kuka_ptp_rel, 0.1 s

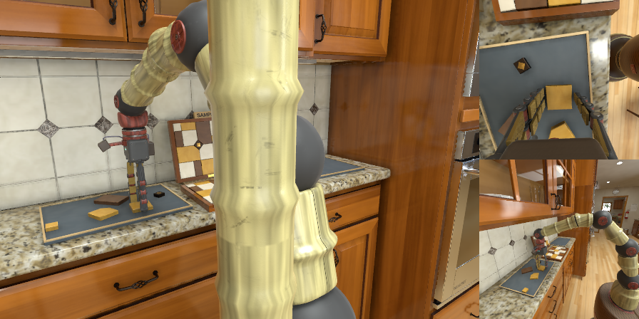R joints 15 14 21 76 0 69 97, 633 -158 35, 1 0 -100, -93 38 -1, 64. Torso joints 28. Base. Camera -121 322 351, 61 -76 -23, -78 -63 -2

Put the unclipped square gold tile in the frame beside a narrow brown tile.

GRIP(51.1)
